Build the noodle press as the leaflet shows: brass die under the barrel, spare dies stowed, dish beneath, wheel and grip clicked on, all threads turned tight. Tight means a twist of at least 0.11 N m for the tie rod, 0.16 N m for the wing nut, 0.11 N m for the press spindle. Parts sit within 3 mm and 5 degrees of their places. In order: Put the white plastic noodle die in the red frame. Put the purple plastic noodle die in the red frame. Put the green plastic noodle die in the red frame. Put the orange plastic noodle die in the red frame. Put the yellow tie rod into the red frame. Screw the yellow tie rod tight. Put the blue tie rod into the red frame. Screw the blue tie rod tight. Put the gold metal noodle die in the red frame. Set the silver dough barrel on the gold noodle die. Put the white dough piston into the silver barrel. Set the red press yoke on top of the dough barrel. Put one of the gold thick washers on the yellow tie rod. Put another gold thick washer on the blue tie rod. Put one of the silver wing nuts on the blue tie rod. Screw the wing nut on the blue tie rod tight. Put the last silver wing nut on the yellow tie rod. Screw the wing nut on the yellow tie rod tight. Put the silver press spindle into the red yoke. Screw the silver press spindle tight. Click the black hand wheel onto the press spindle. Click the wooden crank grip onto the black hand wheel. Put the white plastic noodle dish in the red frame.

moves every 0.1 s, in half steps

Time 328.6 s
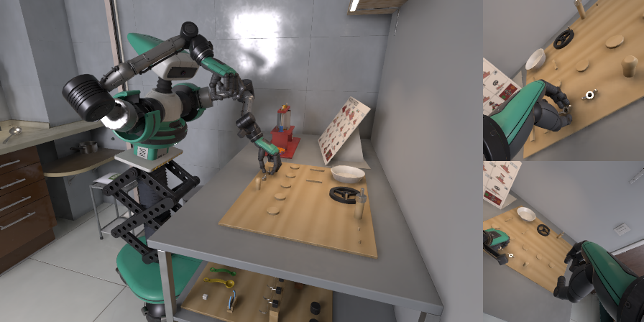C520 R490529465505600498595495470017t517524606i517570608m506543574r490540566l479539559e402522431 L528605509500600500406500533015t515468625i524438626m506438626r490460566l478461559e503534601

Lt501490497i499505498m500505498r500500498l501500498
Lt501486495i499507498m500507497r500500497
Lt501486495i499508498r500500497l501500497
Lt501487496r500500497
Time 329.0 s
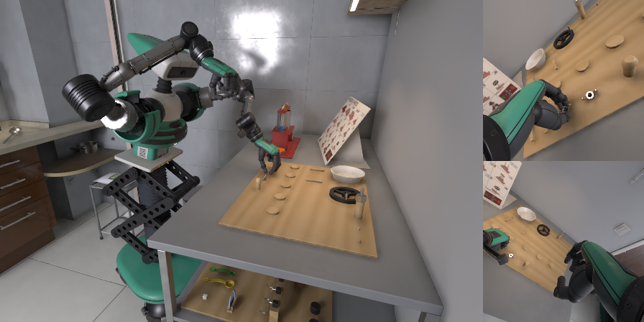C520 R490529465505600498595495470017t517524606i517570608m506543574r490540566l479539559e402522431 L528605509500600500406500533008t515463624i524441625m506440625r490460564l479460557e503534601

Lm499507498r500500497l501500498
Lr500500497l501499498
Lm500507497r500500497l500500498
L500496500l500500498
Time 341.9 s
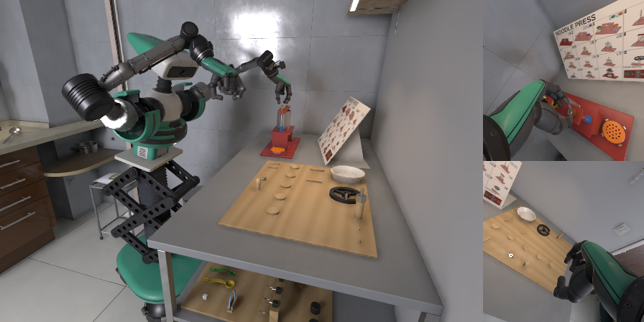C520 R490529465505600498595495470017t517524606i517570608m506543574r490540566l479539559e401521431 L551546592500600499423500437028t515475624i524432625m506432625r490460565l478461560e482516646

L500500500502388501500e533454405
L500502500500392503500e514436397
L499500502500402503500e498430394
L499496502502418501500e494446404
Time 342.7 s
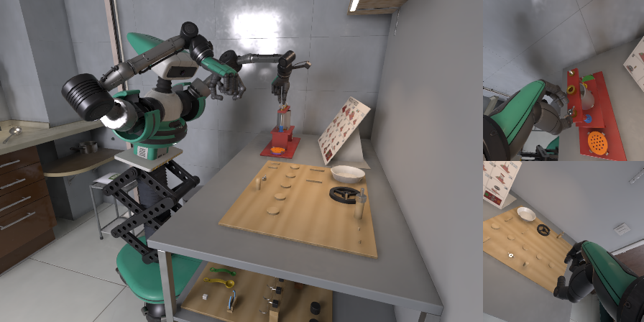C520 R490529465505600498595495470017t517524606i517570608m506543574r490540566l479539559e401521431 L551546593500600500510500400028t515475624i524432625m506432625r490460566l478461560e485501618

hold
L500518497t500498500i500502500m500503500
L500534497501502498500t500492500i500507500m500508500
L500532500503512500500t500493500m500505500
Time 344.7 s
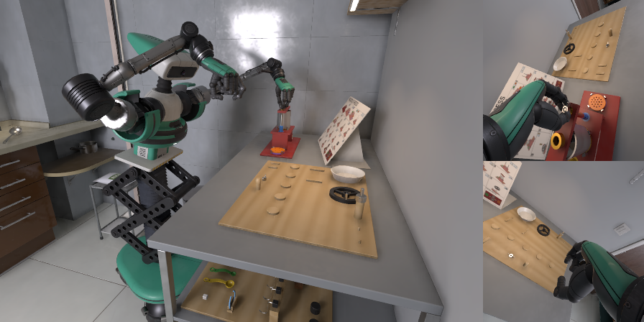C520 R490529465505600498595495470017t517524606i517570608m506543574r490540566l479539559e401521431 L550552593500600501462499593008t515464623i523439625m506442624r490459558l479460552e478531658

L498498499500598500500t501490497i499506499m500505498
L497494500500562500500t500497499i500502499m501501499
L497490500500520500500t500501500i500499499m501499500r500500501l500500501
L497480500500472500500m500498500
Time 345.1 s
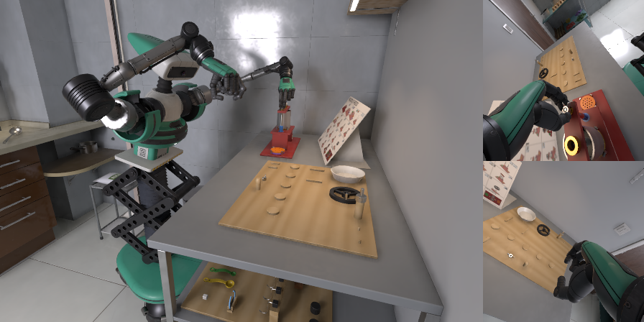C520 R490529465505600498595495470017t517524606i517570608m506543574r490540566l479539559e401521431 L551551593500600500507500600011t515465624i524439625m507441624r491459557l479460552e485529650

L496472499501438498500t500501500i500498500m500498500
L497474500501412498500t500502500i500497501m500497500e456498544
L498482499498398499500t500507501i500493501m500492501r500500502l501501502e453500544
L498490499498390499500t500507501i500495501l500501504e460502535
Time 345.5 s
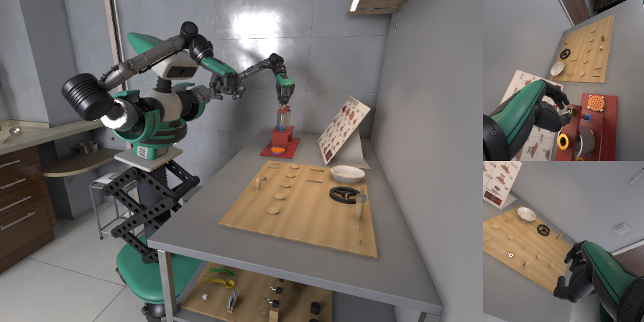C520 R490528465505600498595495470017t517524606i517570608m506543574r490540566l479539559e401521431 L550546593500600501453499588018t515468624i524435625m507437625r491459559l479460553e477529658

L498498499498390499500t500506500i500497500r500501505l500501503e471498522
L501500498498390499500t500503500m500498500
L501498498500390497500r499500504l500500502
L501498498501388498500r499500502
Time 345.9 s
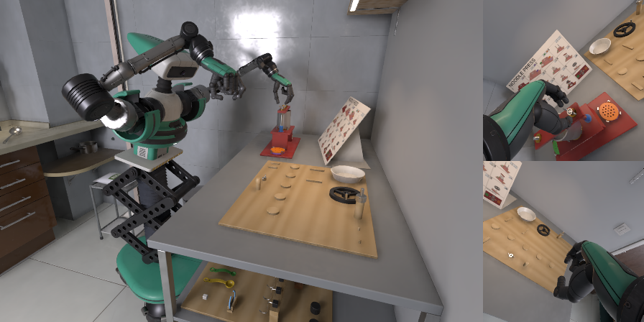C520 R490529465505600498595495470017t517524606i517570608m506543574r490540566l479539559e401521431 L550546592500600500404500529027t515474624i524432625m506432625r490460564l478461557e474527660

L503498497500388500500r500500502e523448457
L503500497500390500500l501500502
L501500498503390500500
L500500500502388501500
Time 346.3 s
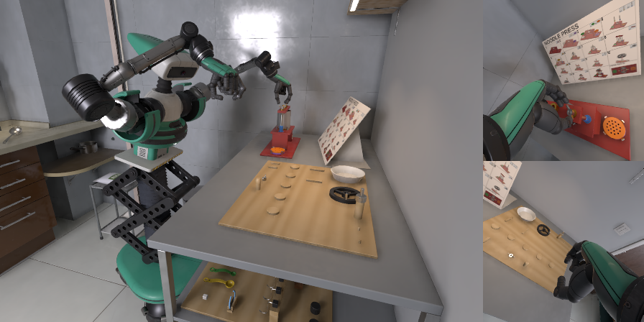C520 R490529465505600498595495470017t517524606i517570608m506543574r490540566l479539559e401521431 L551546592500600499412500453028t515474624i524432625m506432625r490460566l479461559e480517649

L502500501502388501500e542456410
L502502501502388501500e534456403
L500502500503392503500e518442395
L498500499502402501500e502438395
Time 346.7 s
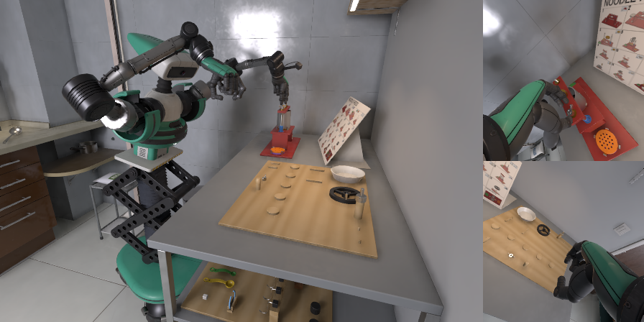C520 R490529465505600498595495470017t517524606i517570608m506543574r490540566l479539559e401522431 L551547592500600500471500404028t515474624i524432625m506432625r490460566l479461559e486508631

L500494500500418500500e493446405
L499496502500452500500
L499496502500482500500
hold
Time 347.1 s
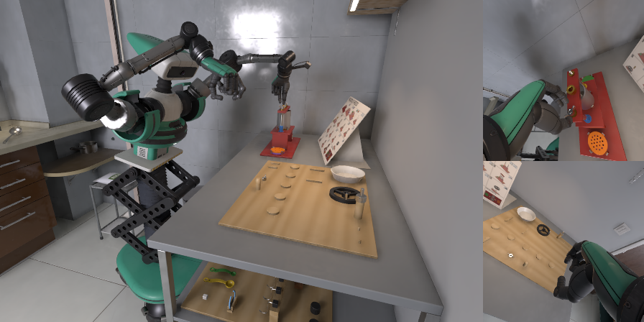C520 R490529465505600498595495470017t517524606i517570608m506543574r490540566l479539559e401521431 L551546592500600500509500400028t515474624i524432625m506432625r490460566l479461559e486501618

hold
L500518500t500497500i500502500m500503500e500500500
L500534500500502500500t500492500i500508500m500508500e500504506
L500532500500512500500t500496500i500504500m500503500
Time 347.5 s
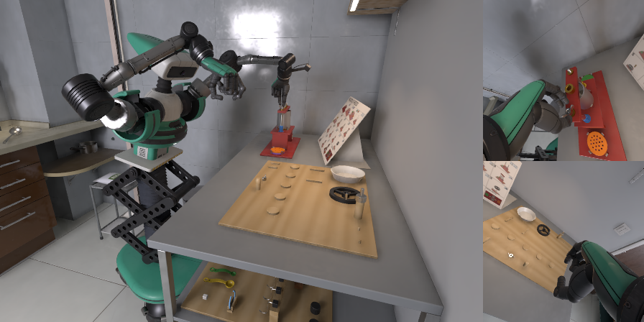C520 R490529465505600498595495470017t517524606i517570608m506543574r490540566l479539559e401521431 L551550592500600500509500400021t515471624i524435625m506435625r490460566l479461559e486501619

L500516503500528500500t501494498i500502499m500502499r500500499l500500499e498508530
L499504502500556500500t500499500i500502500m500502500r499500500l500500501e489508553
L497500500500582500500t500498500i500504500m500504500r500500501l500500501e486520579
L497500500500602500500t500503501m500504501e483540601
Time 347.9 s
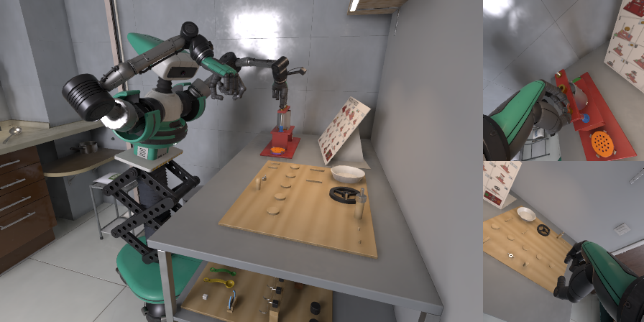C520 R490529465505600498595495470017t517524606i517570608m506543574r490540566l479539559e401521431 L551552593500600500473500404015t515468624i524437626m506439625r490460566l479461560e484504629

L498500499500612500500t500501500i500501500m499500500e481562610
L498500499500616500500t500493498i499504499m500502499r500500498l500500498e480582608
L498500499500618500500t501486496i499507497m500504497r500500497
L497498500500618500500t501484495i498510497m500506497r500500497l501500497e468582585
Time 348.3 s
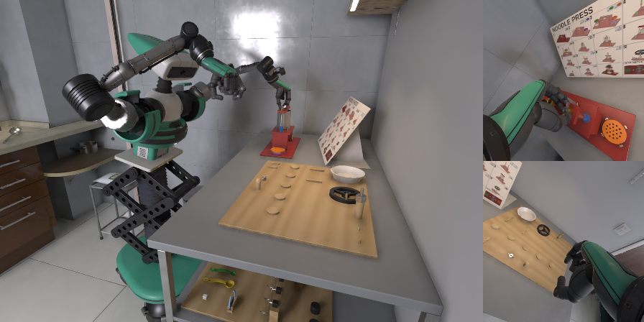C520 R490529465505600498595495470017t517524606i517570608m506543574r490540566l479539559e401522431 L551552592500600500411500454012t515466624i524438625m506442624r490460565l479461559e480518650

L496498502500616500500r500500497l501499497
L497500503500616500500t502489496i499507498r500500497
L499500502499618502500t502488496i499507498r500500497l500500498
L500500500499618502500t502488496m500505498r500500497l500500498
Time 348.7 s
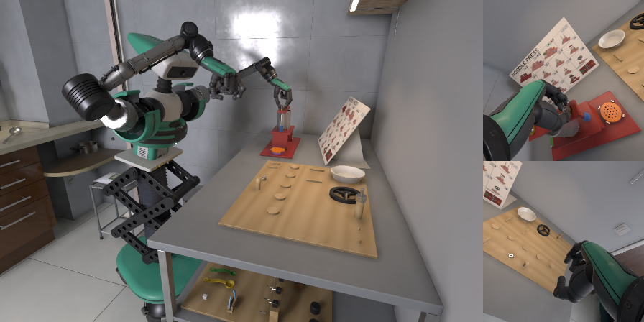C520 R490529465505600498595495470017t517524606i517570608m506543574r490540566l479539559e401521431 L550552593500600501406499535008t515464623i523440625m506443624r490460561l479460555e474531661

L500500500499618502500t501487496i499508497l500500498e503508500
L499500502499618502500r500499497l500499498
L497498500499616502500
L497500500499610502500
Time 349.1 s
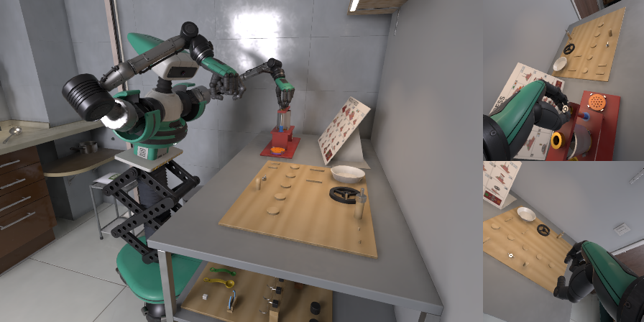C520 R490529465505600498595495470017t517524606i517570608m506543574r490540566l479539559e401521431 L551552593500600501463499593008t515463623i523440625m506442624r491459558l479460553e478531658

L497498500500598500500t501491497i499506498m499505498l500500499
L497496500500562500500t501497499i500502499m500502499e535488459
L497490500500520500500t500501500i500499500m500499500r500500501l500500501
L496480502500472500500t500501500i500499500l500500501
